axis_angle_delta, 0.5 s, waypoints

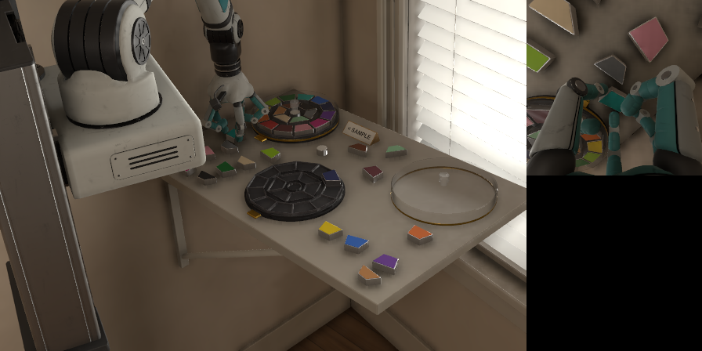R 394 492 23, 0 0 -100, 4 100 0, 41, tips 0 -29 147, 26 -9 108, 17 23 147, -17 23 147, -25 -9 108. Base. Camera -103 -1139 956, 27 80 -53, 93 -37 -8

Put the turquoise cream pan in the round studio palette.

position: -0.1 0.0 -0.5; rotation: 0.92 -0.38 0.08 0.1; gripper: 3.5; thumb: 0.0 0.6 0.0; index: 0.0 0.0 0.1; middle: -0.2 -0.3 0.0; ring: 0.3 -0.3 0.0; little: 0.0 0.0 0.1
base: 0.0 0.0 0.0
